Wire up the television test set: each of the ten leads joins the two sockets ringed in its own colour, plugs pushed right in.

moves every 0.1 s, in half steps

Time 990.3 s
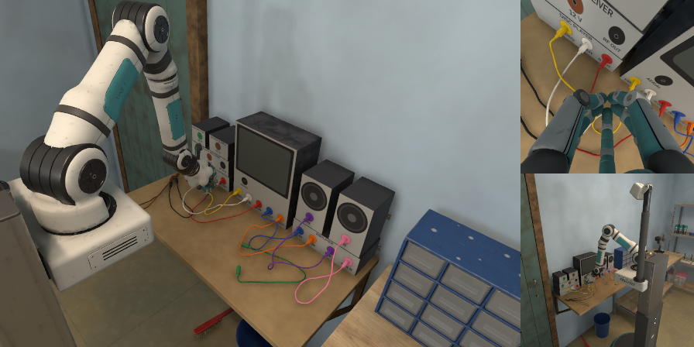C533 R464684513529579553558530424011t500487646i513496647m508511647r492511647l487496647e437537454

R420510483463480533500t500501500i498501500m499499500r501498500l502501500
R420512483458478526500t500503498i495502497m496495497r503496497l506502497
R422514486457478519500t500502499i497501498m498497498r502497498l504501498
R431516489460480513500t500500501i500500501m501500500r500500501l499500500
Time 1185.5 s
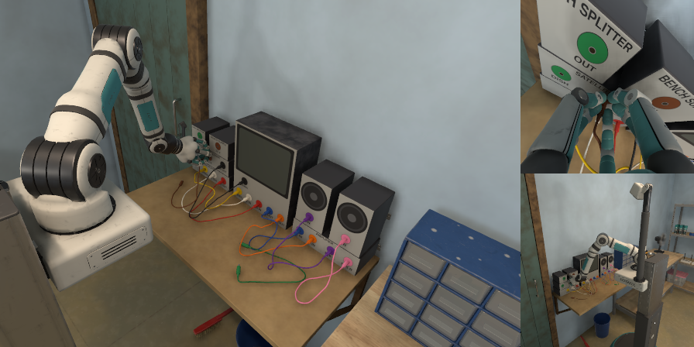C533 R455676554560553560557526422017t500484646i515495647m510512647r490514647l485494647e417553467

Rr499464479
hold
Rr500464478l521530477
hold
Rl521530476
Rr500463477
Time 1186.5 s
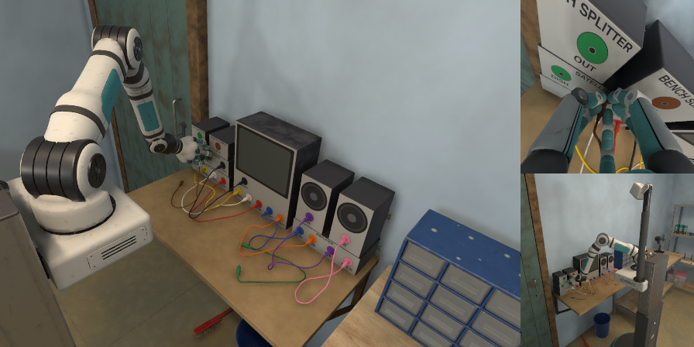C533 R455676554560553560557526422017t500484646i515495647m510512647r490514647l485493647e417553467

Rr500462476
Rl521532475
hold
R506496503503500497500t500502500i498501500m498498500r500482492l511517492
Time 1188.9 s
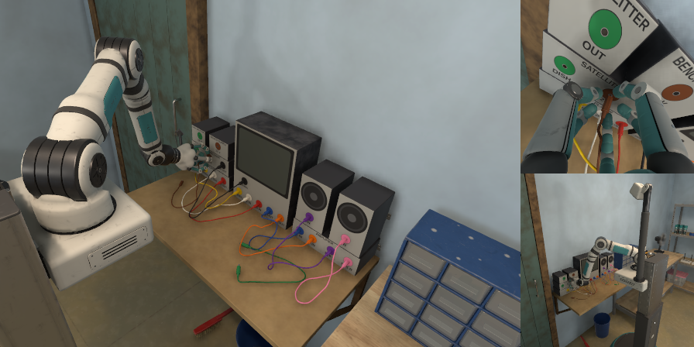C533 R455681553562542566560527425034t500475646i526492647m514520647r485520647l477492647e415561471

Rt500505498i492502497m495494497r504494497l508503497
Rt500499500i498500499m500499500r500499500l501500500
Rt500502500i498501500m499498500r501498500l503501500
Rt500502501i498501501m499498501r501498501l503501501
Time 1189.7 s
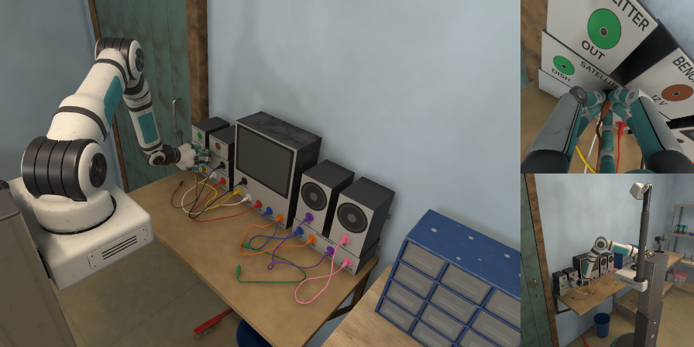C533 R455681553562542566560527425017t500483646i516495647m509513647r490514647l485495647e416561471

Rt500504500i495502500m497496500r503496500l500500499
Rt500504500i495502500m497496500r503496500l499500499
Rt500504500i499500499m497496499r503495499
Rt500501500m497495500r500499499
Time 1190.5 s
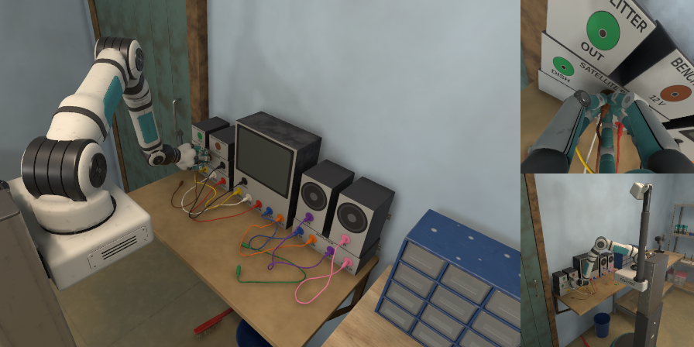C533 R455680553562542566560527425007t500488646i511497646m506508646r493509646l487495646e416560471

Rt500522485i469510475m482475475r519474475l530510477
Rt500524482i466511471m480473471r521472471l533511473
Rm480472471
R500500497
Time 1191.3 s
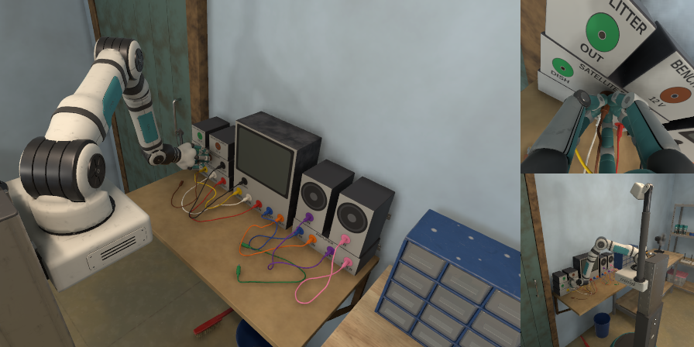C533 R455680553562542566560527425006t500488645i510497646m505508646r493509646l487496646e416561471

R518500516
R521500519
hold
hold
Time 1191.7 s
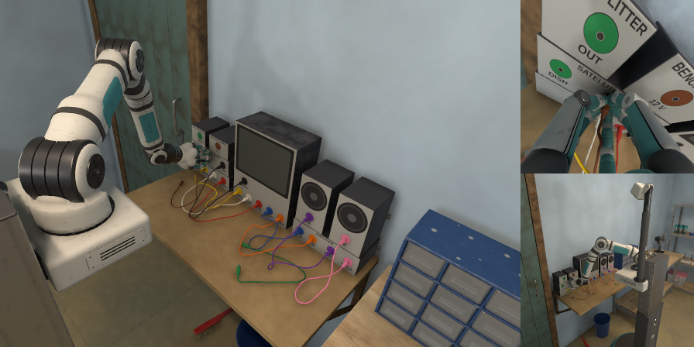C533 R456680554562543566561527425006t500489645i510497646m505508646r493510646l487496646e417561471

R514500514
hold
R512500513
R510500510
R508500506t500522485i468510473m481473473r520472473l531510475
R507500504t500511491i481506484m489484484r512483484l520506485
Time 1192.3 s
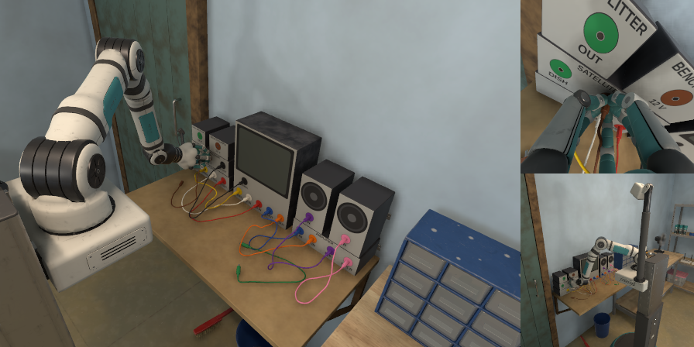C533 R456680554562542566561527425006t500489645i510497646m505508646r493510646l487496646e417561471

R506500503t500494498i502499496m502502496r499501496l499500496
R504500501t500485501i515494500m510513500r491512500l487496500
R501498499t500483503i517494502m511515502r490514502l485495502
R499496496t500488503i518494504m510514503r490513503l486495503
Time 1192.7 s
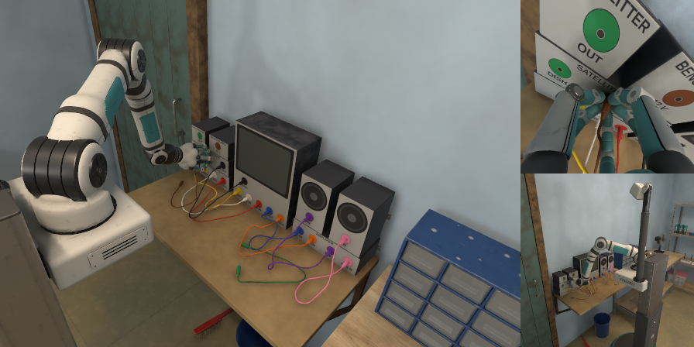C533 R456681554562543566560527425028t500478645i517495643m512517645r487518645l478493645e417561471

R497492497t500491502i517494504m504506501r496506501l494498501
R500492497i516495504m501501500r499501500l499500500
R499490496t500499500i515495504l501501500
R497484494t500502500i513495505
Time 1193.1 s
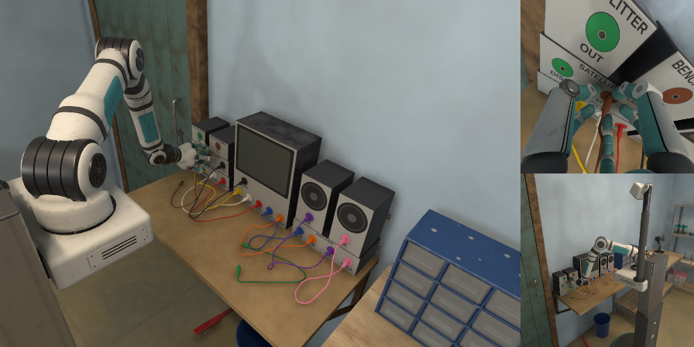C533 R455680553562542566560527425043t500469647i526492644m517523646r483523647l473491646e416560471

R495476491t500503500i512496505
R490466487499500501500
R483458483497500503500t500502500i503499501m499499500r501498500l501500500
R472454480494500506500t500502500i493502499m499498500l502500500
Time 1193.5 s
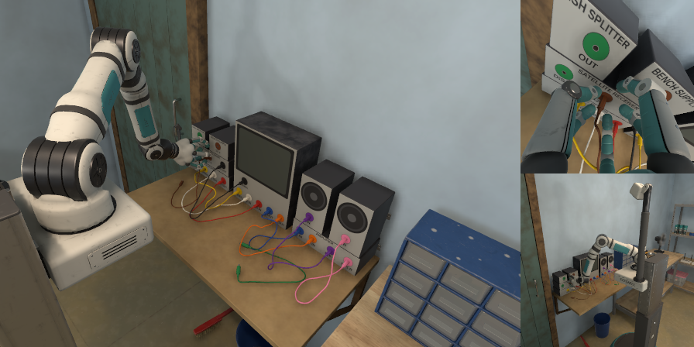C533 R453674551562544565560527425040t500472647i535488649m516523646r483523647l473492646e414553468

R465456481490500510500i491503498
R468466487488500511500i492503499r501499500
R478478491490500510500i497501499
R490490496493500507500i497501500
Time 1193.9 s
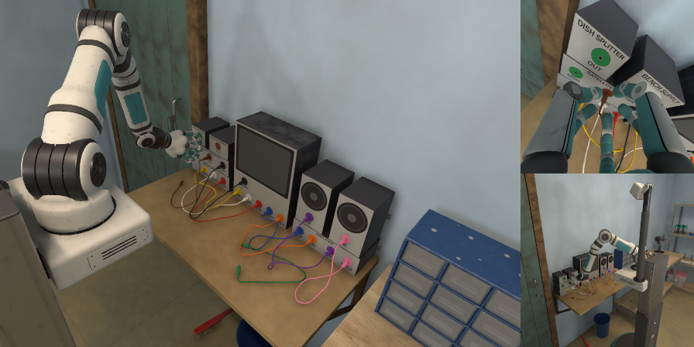C533 R446667548558553562558525423036t500474647i526491647m515521646r485521647l475492646e412543462

R497496497
R500498497
hold
hold
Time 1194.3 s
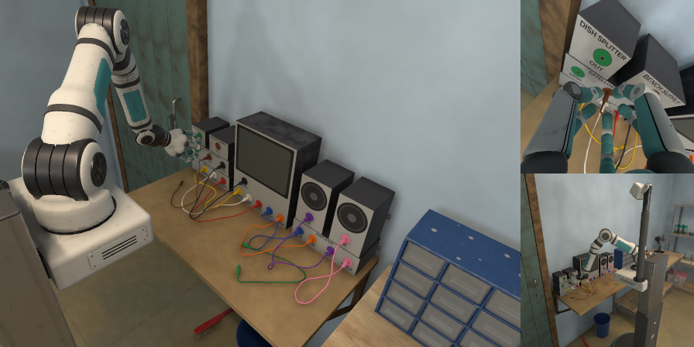C533 R446667548557555561558525423036t500474647i524492647m515521646r485521647l475492646e412543462

R496498490501500501500t500503500i497501500m499499501r501498500l501501501
R489500483501498501500t500506500i494502500m497496501r503495500l505502501
R474510467499490501500m495493500r505493500l508503500
R463520453497480503500t500506500i494502500m496495500r503496500l506502500
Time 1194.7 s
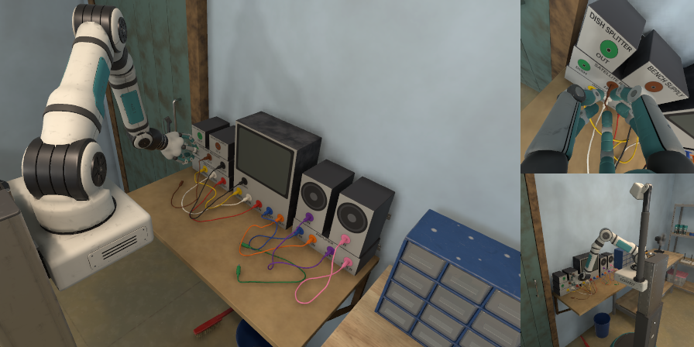C533 R442669544553556564562525426025t500479647i520494647m512517647r488516647l480494647e411541461

R461534448494472506500t500506500i495502500m496495500r503496500l506502500
R467546451491466505500t500504498i494502497m496495497r503496497l506502497
R474556458490462507500t500512494i483506490m489485490r511486491l517505490
R479558464490460507500t500501499i498500499m499499499r501500499l501500499
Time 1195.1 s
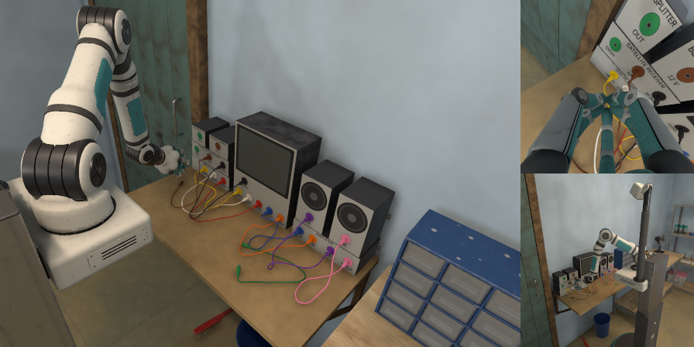C533 R434680534533562571578524443006t500488644i510497643m506508643r493509643l490496643e413542462

R482560467490460504500t500506497i492503496m495493496r505494496l508502496
R484562469489462503500t500499501i501500501m501501501r499501501l499500501
R488556476491468503500t500503499i496502498m498496498r502497498l504502498
R492544483494476503500t500499501i501500501m501500501r499501501l499500501
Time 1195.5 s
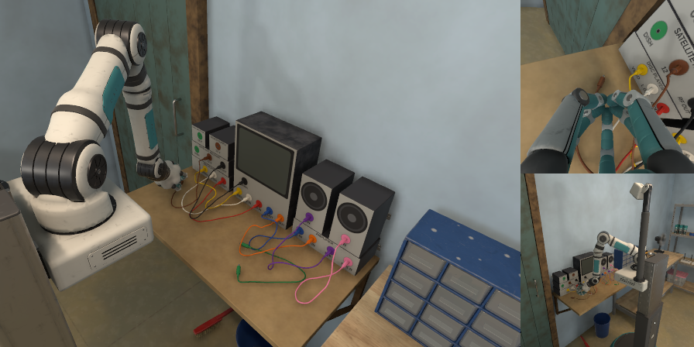C533 R430693529513568573590522463008t500487645i510496644m506509644r493510644l490496644e420550466

R496528490496484501500t500497502i504499503m503503503r498503503l496499503
R499514496
R500504497499498501500i503499501
hold
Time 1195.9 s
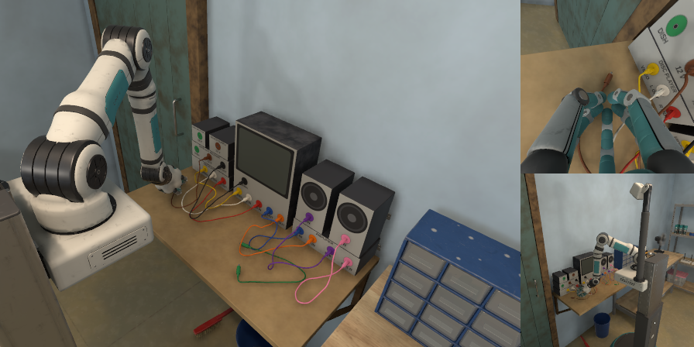C533 R430697528509569572592522467015t500484647i514495646m509512647r491513647l486495646e423553467

R500498497i501500500m500501500
hold
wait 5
R500498508
R501498521
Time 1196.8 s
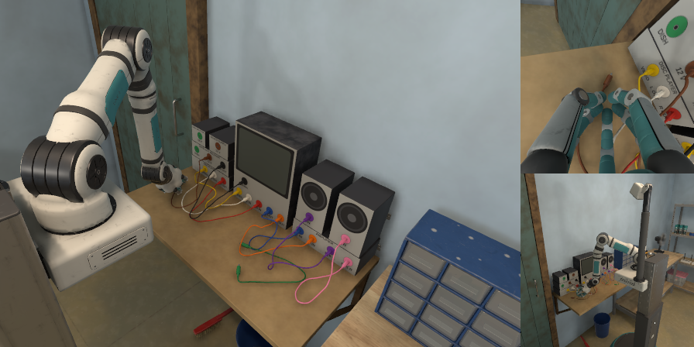C533 R430697530509569572592522467016t500484647i515495647m509513647r491513647l486495647e423553467

R501500527
R501502527
R501502530
R501502530
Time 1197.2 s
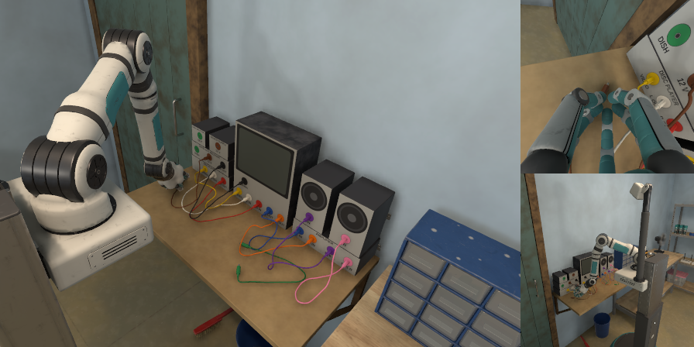C533 R430698537509569572592522467016t500484647i515495647m509513647r491513647l486495647e422555468

R499506528
R501508527500502500500
R501506524
R501508518
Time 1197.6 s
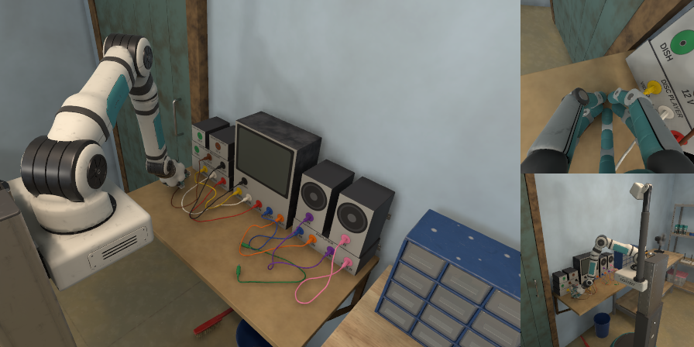C533 R430700543509569571592522466016t500484647i515495647m509513647r491513647l486495647e422558469

R501510510
R501510504
R500512500
R500514497
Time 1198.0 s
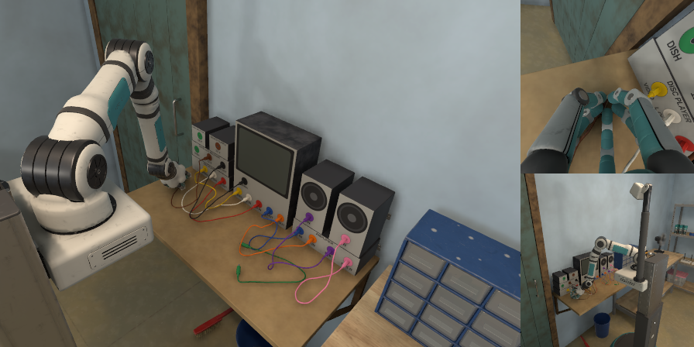C533 R430703545509569572592522466016t500484647i515495647m509513647r491513647l486495646e422561471

R500514497
R500514497
R500514497l497503501
R501512496r496499501
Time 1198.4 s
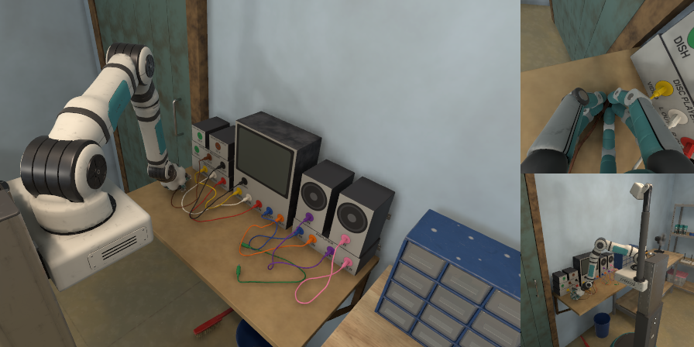C533 R430705545509569572592522467015t500484647i515495647m509513647r495513646l488492645e422564472

Rr495499501
Rl494504502
Rr493499502l494505502
Rl493505502
R500506497r492499502l493506502
R500508497r491498502
Rr490498502l492507503
R501510496l492508503
Rr489498502
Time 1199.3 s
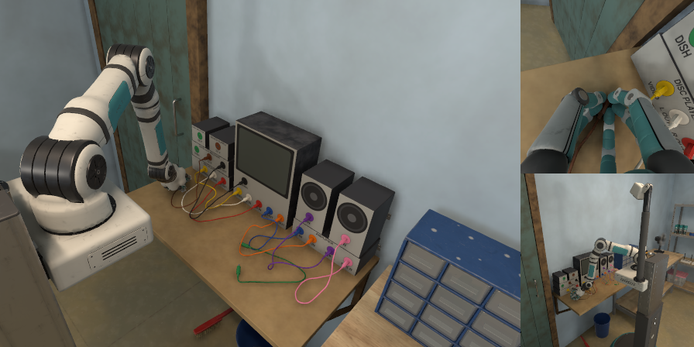C533 R430706545509569572592522467015t500484647i515495647m509513647r494514646l487492646e422565472

Rr488497502l491509503
Rl491510503
Rr487497503
Rr486497503l490511503
Rr486497502l490511502
R501504496r485496502l490512502
R500498494r485496502l489513502
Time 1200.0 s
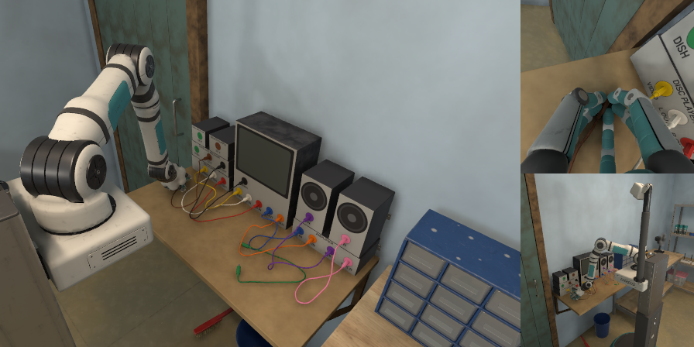C533 R430705545509569572592522467017t500484647i515495647m509513647r491514647l484493647e422564472

R500490494r486496502l490513502
R500480494r487495501l492513501
R499464493r490493499l496512499
R497448497500502500500r495491498l500511498
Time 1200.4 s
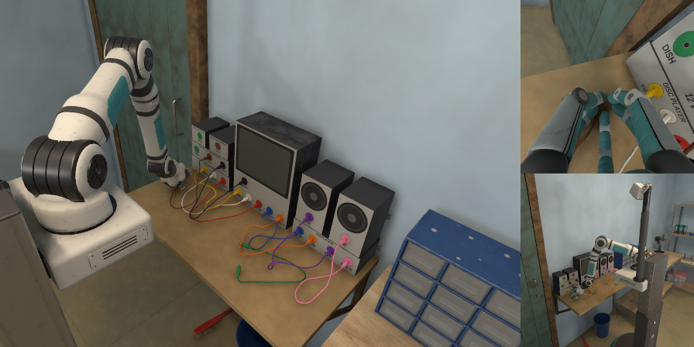C533 R430699545510569572591522466023t500484647i515495647m509513647r481518651l474497651e422560470

R496430501500504500500r499489496l505511496
R497416500500504500500r501487495l508511495
R500410500500506500500r503486494l510511494
R501412499500508500500r504485493l512510493
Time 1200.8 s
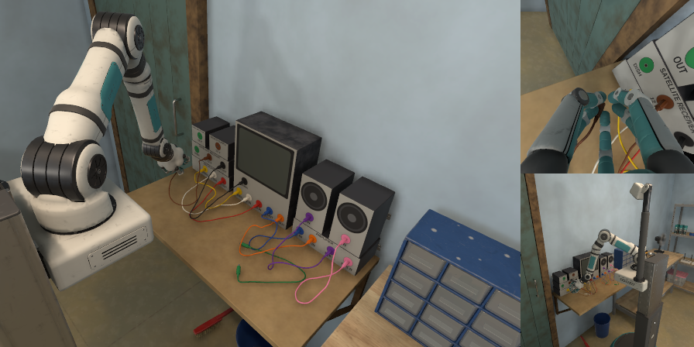C533 R430681545513569571590522462022t500484647i515495647m509513647r483518650l476497650e420545463

R503412497501510499500r505485493l513510493
R507414496501512499500r506485493l513509493
R516418490500518500500r505485493l513509493
R526426484500524500500r504484493l512510493
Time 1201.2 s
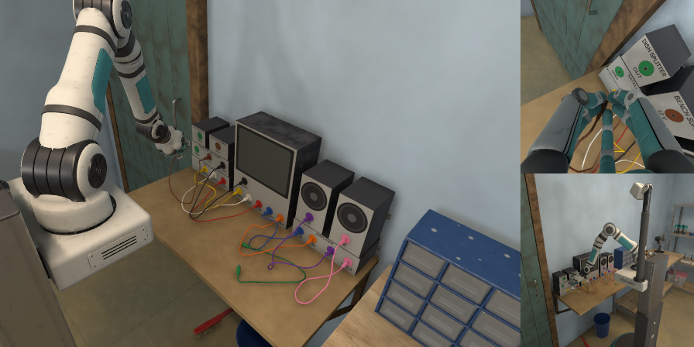C533 R433663544521569569585522452018t500484647i515495647m509513647r490515648l483494647e418531453

R536442477500530500500r503485493l511510493
R547460474501536499500r501485493
R558480474501538499500r500485493l509512493
R568494479501538499500
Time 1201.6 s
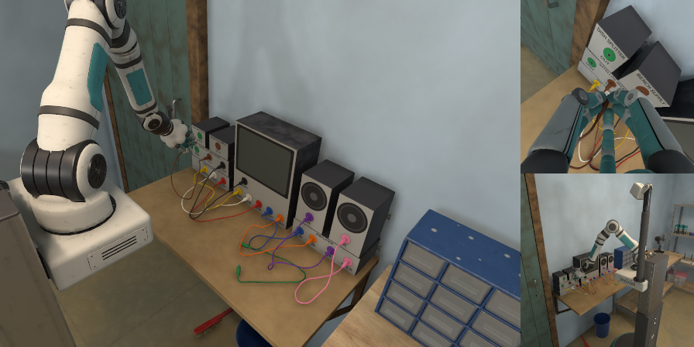C533 R444656539538568562570523432016t500484647i515495647m509513647r493514646l486493646e417525447

R577502490501534499500l507513494
R576508501500528500500r498485494
R562508510500518500500
R548506512501510499500r497485494l507514494
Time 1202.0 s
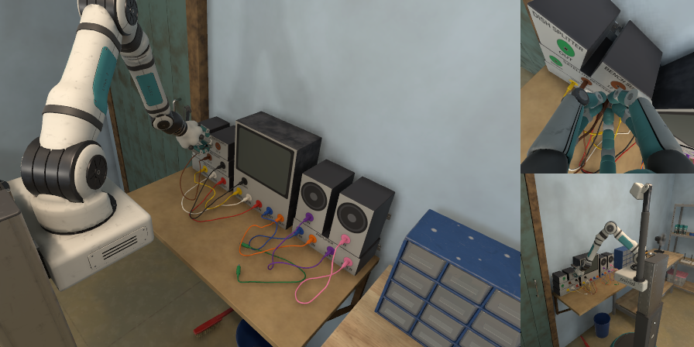C533 R460658540549568554556523421016t500484647i515495647m509513647r493514646l486493646e422529450

R530502508r497484494l506514494
R514500503500502500500
Rr496484494l506515494
hold
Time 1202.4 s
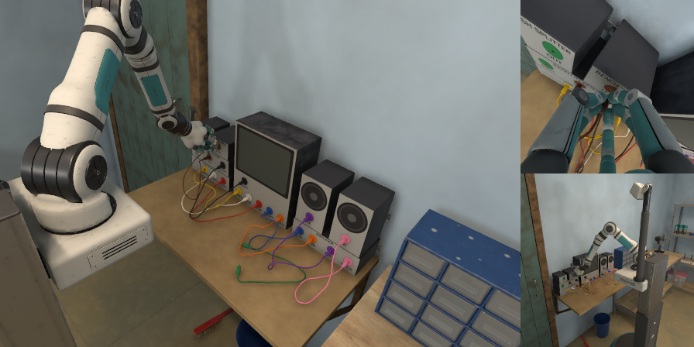C533 R463658542550568554555523420016t500484647i515495647m509513647r492514646l486493646e424530452

hold
Rl506516494
Rr496483494
Rr495483494
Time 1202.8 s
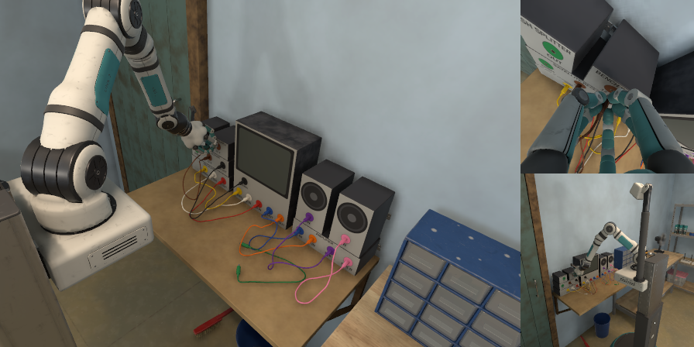C533 R463658542550568554555523420016t500484647i515495647m509513647r492514647l485494647e424530452

Rr495483493l506516494
Rl506517493
Rr496482493
R504498499500502500500l507517493
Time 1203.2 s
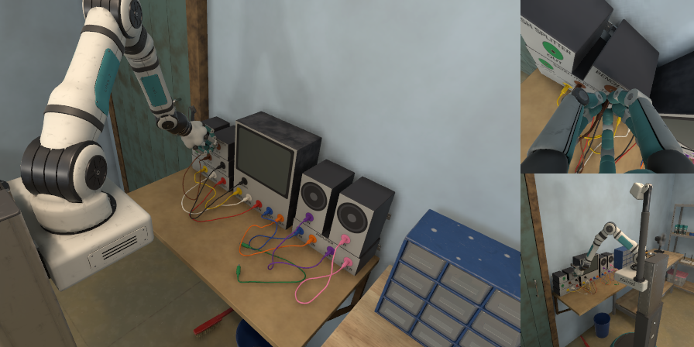C533 R463658542550568553555523420017t500484647i515495647m509513647r491514647l484494647e424530452

R508496503499504501500
R510496504r496481492l508517492
R508496503
R507498502
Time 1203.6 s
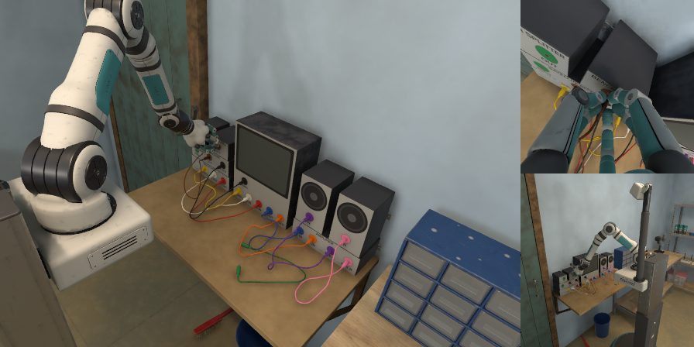C533 R465658543550569552554522419017t500484647i515495647m509513647r490514647l484494647e424531452

R506498503l508518492
R504498501
R503498500r497480491l509518491
hold
hold
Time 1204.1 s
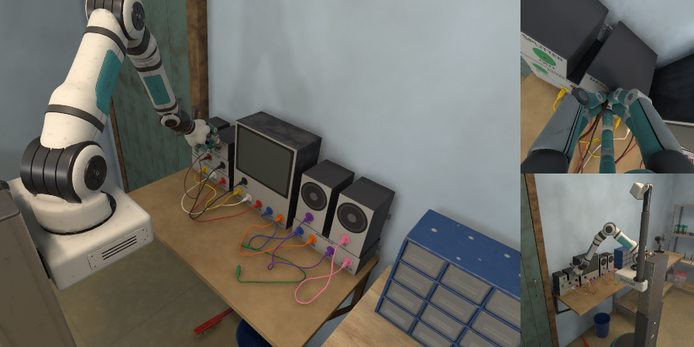C533 R465658544550569552554522419017t500484647i515495647m509513647r490514647l484494647e425531453

Rr497479491
Rl510519491
hold
Rr497479490
Rr497478490
Rl511519490
hold
Rr498478490
R501498499501500499500l511520490
R501498499507500493500
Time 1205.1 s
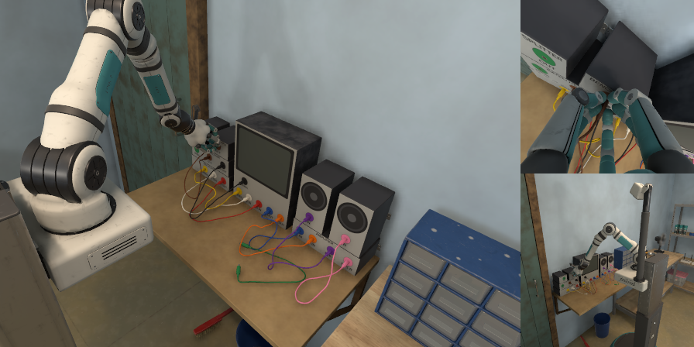C533 R465658544551568553554523419017t500484647i515495647m509513647r490514647l484494647e425532453

R500496497514500486500r498477489l512520489
R500496497517500483500
R501496499516500485500
R501496499514500486500r498476489
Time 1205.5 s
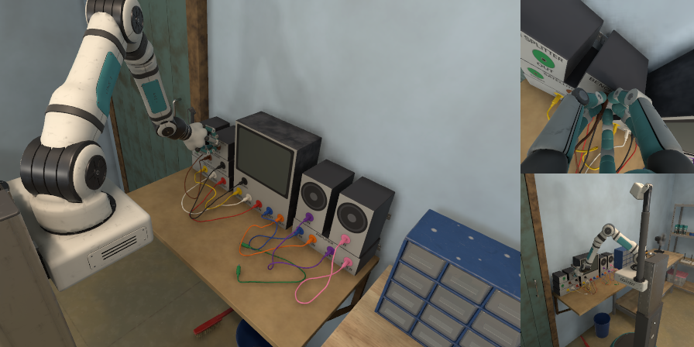C533 R465658544558556559556525421017t500484647i515495647m509513647r490514647l483494647e423534455

R503496500512500489500
R504494501r498476488l513521488
R507492504r499475488l514521488
R508494506
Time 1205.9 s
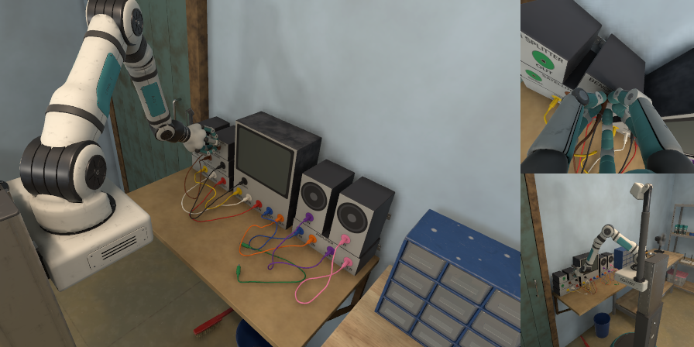C533 R465658544559553561557526422017t500484647i515495647m509513647r490515647l483494648e423535456

R510494507r499475487l515521487
Rr500474487
Rl516521487
Rr500474486l516521486
hold
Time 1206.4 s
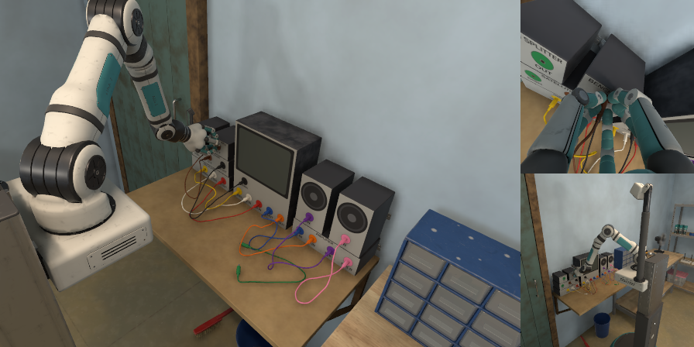C533 R465658544559553561557526422017t500484647i515495647m509513647r490515647l483494648e423535456

Rr500473486l517521486
hold
Rr501473485l518521485
hold
Rr501472485
Rt500502500i498500500m499498500r500484493l511512492
R504496501506500494500t500505500i495501500m497495500r501494498l505504498
R501498499509500492500t500498500i502499500m501501500r500497498l502502498
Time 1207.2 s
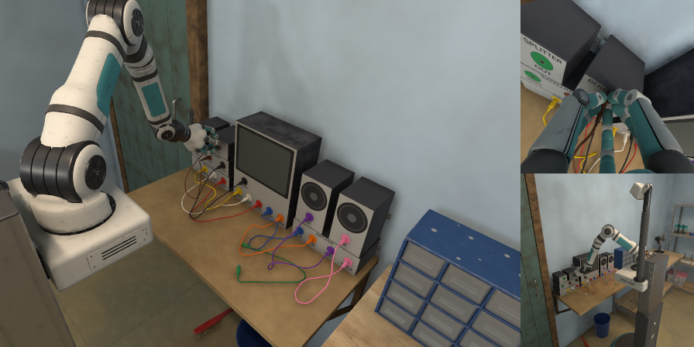C533 R466658544560552561557526422015t500486647i513495647m508511647r490515647l483494648e423536457

R500500497509498492500t500493500i506498500m504505499r497500498l499502498
R500500494509498492500t500489500i510497500m507509500r494505499l493500499
R499498493509498492500t500489500i512497500m507510500r491509499l488499499
R497496494507500493500t500492500i512497500m506508500r490510500l487498499
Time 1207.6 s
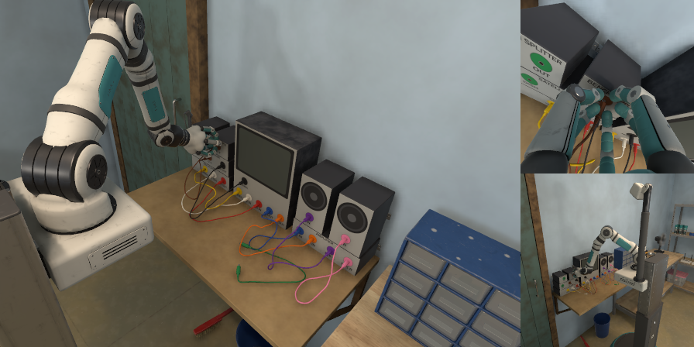C533 R466657544562544565560527425029t500476647i520493646m513518647r487517645l479494645e422538458

R499494496i510497500r494507500l488498499
R499492496i504498500r499503501l495498501
Ri500500501l500499502
R497496494r502499501l503499501
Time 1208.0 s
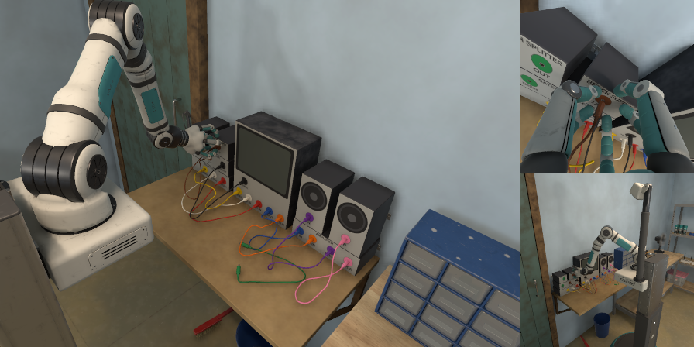C533 R465657544563542566560528425042t500472647i528491646m517523646r482524646l470491646e422538458

R497498494l503500501
R497502494i499500500
R497512494
R499518496
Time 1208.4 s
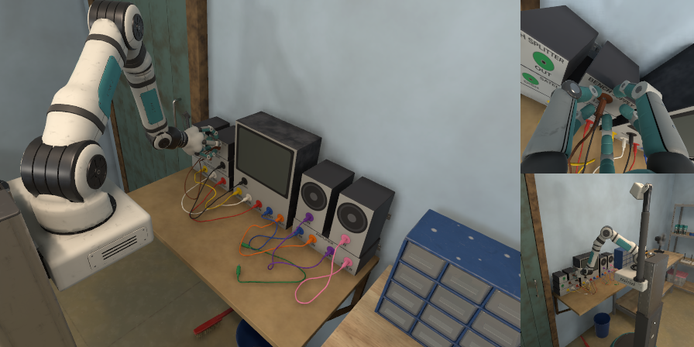C533 R465658543563542566560528425041t500472647i527491647m517523646r483523646l472491647e421539459

R499518499
R501514499t500502500i498501500m499499501r501499501l502501500
R500510497t500503499i496501498m498498499r502498499l504501498
R500504497t500509496i487504494m493491495r507491495l512504494
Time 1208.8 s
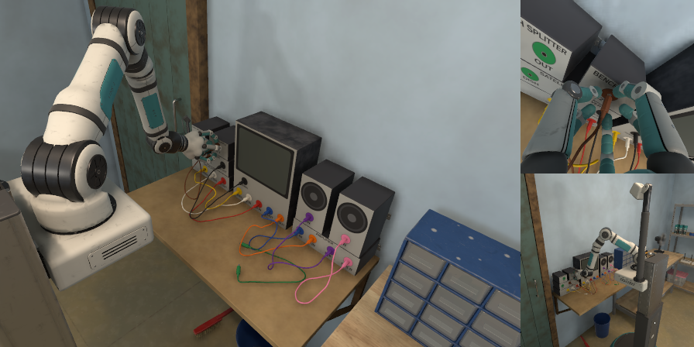C533 R465662543563542566560528425039t500473647i526492647m516522647r483522647l474492647e422542461

R500500497t500503500i497501500m498498500r502498500l503501500
R501498499t500499501i501500501m500501501r500501501l499499501
Rt500505498i494502497m496494497r505494497l506502497
Rt500500501i501500501m501501501r499501501l498499501
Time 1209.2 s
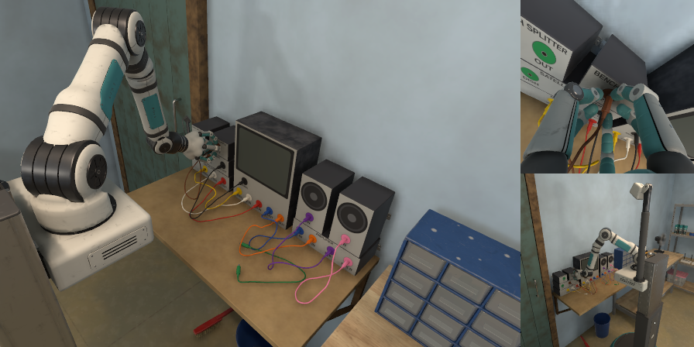C533 R465662543563542566560528425030t500477646i521493645m513519645r487518645l479493645e422542461

Rt500503501i499500502m499498502r501498502l501500502
Rt500501502i501500503r500500503
Rt500504500i497501501m498497501r502497501l502501501
Rt500505500i495502500m497495500r503495500l504502500
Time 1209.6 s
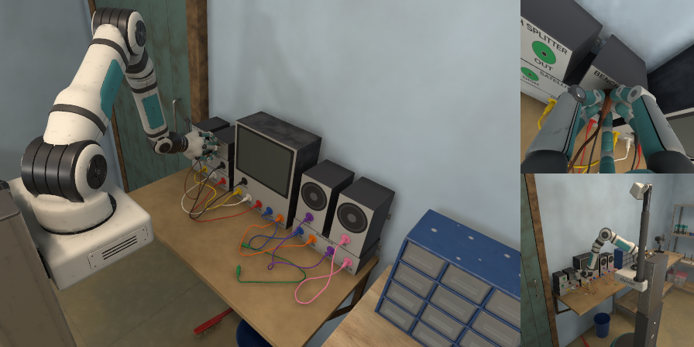C533 R465662543563542566560528425024t500481647i519494647m512517647r488516647l480493647e422542461

Rt500505500i495502500m496495500r504495500l505502500
Rt500505500i495502500m496495500r504495500l505501500
Rt500505500i495502500m496495499r504495499l505501500
Rt500505500i494502500m496495499r501499499l505502500
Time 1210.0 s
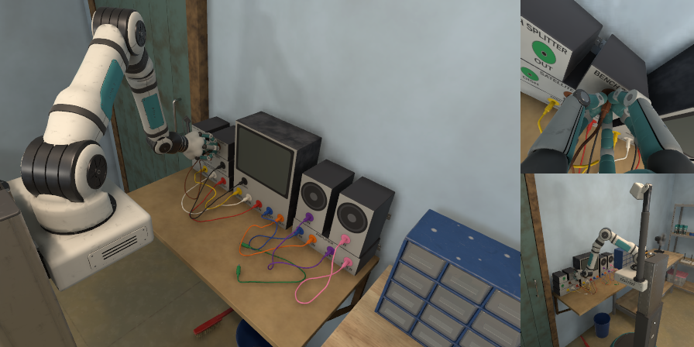C533 R465662543563542566560528425012t500487647i514496647m508511647r491512648l485495647e422542461

Rt500500499i498500500m496495500l505502500
Rt500508495i488504492m493490493r509488492l511504493
Rt500517488i476507481m486479481r517476481l524507482
Rt500522485i470510475m482475474r520472475l530510475
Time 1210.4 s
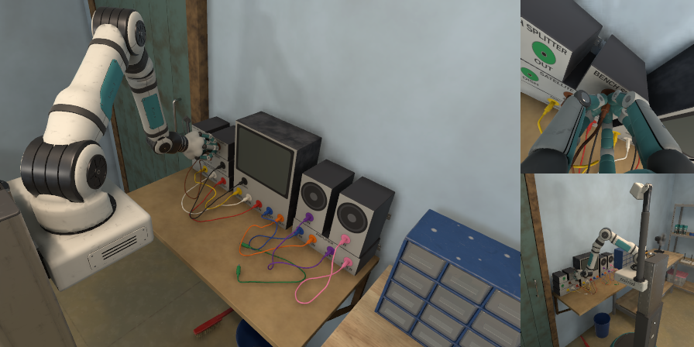C533 R465662543563542566560528425008t500488646i511496646m507509647r492510646l487495646e422542461

Ri471509477m482476476r519474477l528510477
Rt500523484i469510474m481474474r520473474l530511475
Rt500524483i468510472m480473472r520472472l531511473
Rr520472473
